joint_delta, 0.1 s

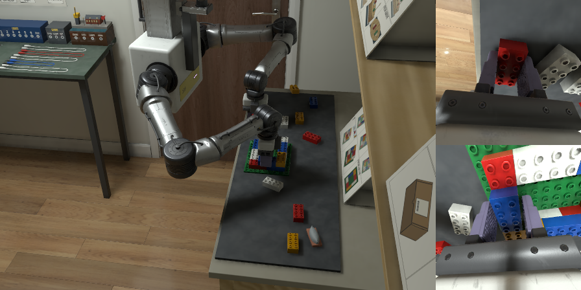R joints 73 55 -70 110 83 -99 44, 490 -285 53, 0 0 -100, -16 99 0, 38. L joints 97 17 -104 120 -90 77 23, 367 -1 28, 0 0 -100, 98 18 0, 30. Torso joints 383. Base. Camera 829 -1657 1119, -29 76 -58, 94 33 -3

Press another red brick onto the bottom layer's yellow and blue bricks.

R504500503499503496500507 L504502504501506503498491 B500500500
